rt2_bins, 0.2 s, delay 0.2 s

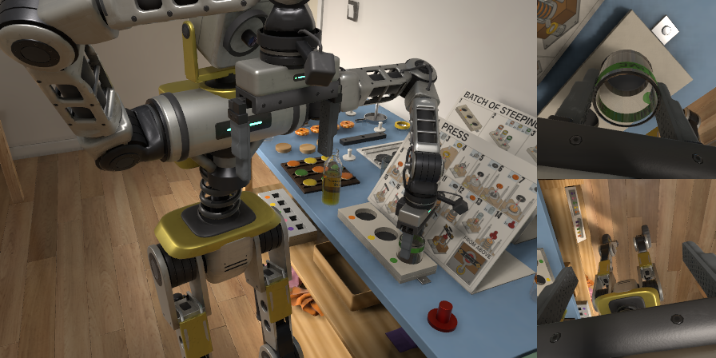R 392 -93 463, 0 0 -100, 0 -100 0, 110. L 260 352 56, 0 0 -100, 36 -93 0, 56. Base. Camera 809 -375 716, -74 46 -49, 52 85 0

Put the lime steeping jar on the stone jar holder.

0 128 128 128 128 128 128 0 128 128 128 128 128 128 87 128 128 128
